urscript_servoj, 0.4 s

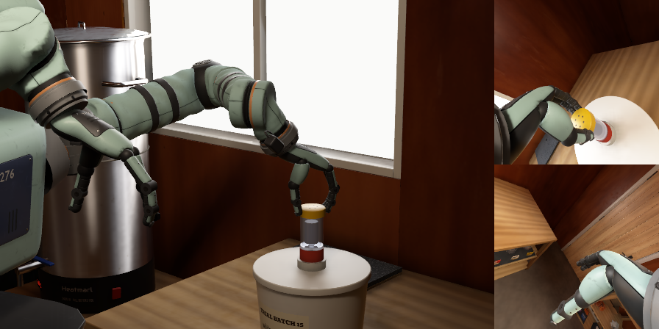R joints 113 73 -61 127 -129 116 -137, 416 -137 385, 0 0 -100, 100 0 0, 81, tips 13 -10 103, 18 89 104, 3 90 105. L joints 88 87 -66 122 105 -115 139, 494 330 262, 4 -3 -100, -70 -72 0, 37, tips 13 -12 104, 17 -61 105, 4 -62 105. Torso joints 220. Base. Camera 889 -842 638, -39 89 -24, 92 40 -2
servoj([1.9806, 1.2657, -1.0586, 2.2222, -2.2524, 2.0217, -2.3987]) # right
rq_move(0) # right
set_thumb([0.013, -0.010, 0.103]) # right
set_index([0.018, 0.089, 0.104]) # right
set_middle([0.003, 0.090, 0.105]) # right
servoj([1.5314, 1.5155, -1.1542, 2.1213, 1.8347, -2.0157, 2.4288]) # left
rq_move(137) # left
set_thumb([0.013, -0.012, 0.104]) # left
set_index([0.017, -0.061, 0.105]) # left
set_middle([0.004, -0.062, 0.105]) # left
set_torso([0.220])
set_base([0.000, 0.000, 0.0000])

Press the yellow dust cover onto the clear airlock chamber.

servoj([1.9790, 1.2661, -1.0584, 2.2243, -2.2528, 2.0209, -2.3969]) # right
servoj([1.5252, 1.5179, -1.1538, 2.1239, 1.8260, -2.0092, 2.4272]) # left
rq_move(143) # left
set_thumb([0.013, -0.011, 0.104]) # left
set_base([0.000, 0.000, 0.0002])
